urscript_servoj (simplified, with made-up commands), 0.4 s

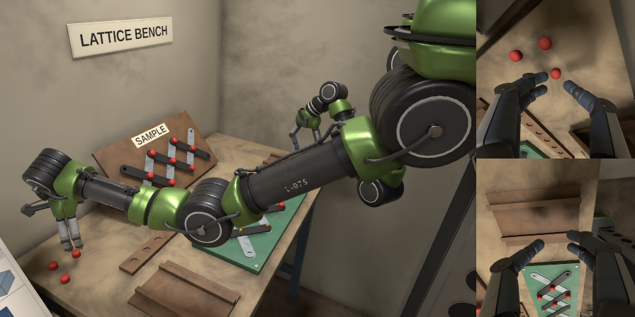R joints 35 -5 141 22 -101 156, 374 -375 96, -1 0 -100, -100 -1 1, 35, tips 0 -26 145, 12 25 146, -12 26 147. L joints 14 46 55 28 -79 129, 739 346 37, -9 4 -100, 79 -60 -9, 23, tips 0 21 145, 12 -19 146, -12 -20 146. Torso joints 566. Base. Camera 119 702 613, 39 -79 -47, -88 -46 5
right: servoj([0.6110, -0.0820, 2.4613, 0.3900, -1.7703, 2.7174])
right: rq_move(185)
right: set_thumb([0.000, -0.026, 0.145])
right: set_index([0.012, 0.025, 0.146])
right: set_middle([-0.012, 0.026, 0.147])
left: servoj([0.2520, 0.8004, 0.9547, 0.4836, -1.3813, 2.2491])
left: rq_move(208)
left: set_thumb([0.000, 0.021, 0.145])
left: set_index([0.012, -0.019, 0.146])
left: set_middle([-0.012, -0.020, 0.146])
set_torso([0.566])
set_base([0.000, 0.000, 0.0000])

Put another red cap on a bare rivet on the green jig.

right: set_index([0.012, 0.024, 0.147])
right: set_middle([-0.012, 0.025, 0.147])
left: servoj([0.2525, 0.7988, 0.9357, 0.4856, -1.3635, 2.2390])
left: rq_move(207)
left: set_thumb([0.000, 0.020, 0.145])
left: set_index([0.012, -0.020, 0.146])
set_base([0.000, 0.000, -0.0003])
